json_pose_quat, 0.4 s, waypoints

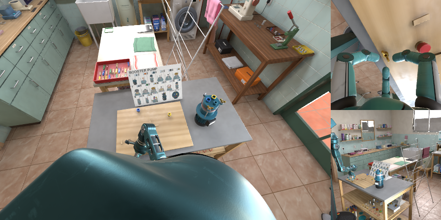R 195 283 42, 0 0 -100, 99 -14 0, 34, tips 0 -26 137, 22 13 136, -22 13 137. Base. Head 34 57. Camera 87 40 899, 45 31 -84, 56 -83 0
{"arm": {"position": [0.195, 0.283, 0.042], "rotation": [0.000, 0.757, 0.654, 0.001], "gripper": 0.034, "thumb": [0.000, -0.026, 0.137], "index": [0.022, 0.013, 0.136], "middle": [-0.022, 0.013, 0.137]}, "base": [0.000, 0.000, 0.000], "head": [0.600, 0.999]}

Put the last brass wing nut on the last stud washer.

{"arm": {"position": [0.194, 0.283, 0.009], "rotation": [-0.001, 0.757, 0.654, 0.000], "middle": [-0.022, 0.012, 0.136]}}
